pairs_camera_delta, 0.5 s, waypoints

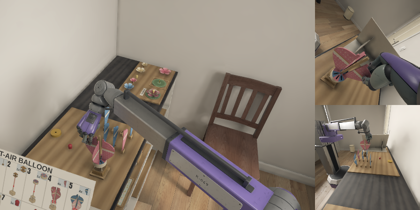R -289 151 1060, -29 72 63, -26 57 -78, 2, tips 15 38 122, 23 55 121, 6 55 122, -8 28 64, -17 31 56. Base. Camera 1026, 13 -77 -63

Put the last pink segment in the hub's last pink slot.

position x=+0 y=+0 z=+0 grip=+11 thumb thumb_x=+0 thumb_y=-5 thumb_z=+0 index index_x=+0 index_y=+6 index_z=+1 middle middle_x=+0 middle_y=+6 middle_z=+0 ring ring_x=-1 ring_y=+2 ring_z=+6 little little_x=-1 little_y=+0 little_z=+10 | base forward=+0 left=+0 turn_left=+0.0
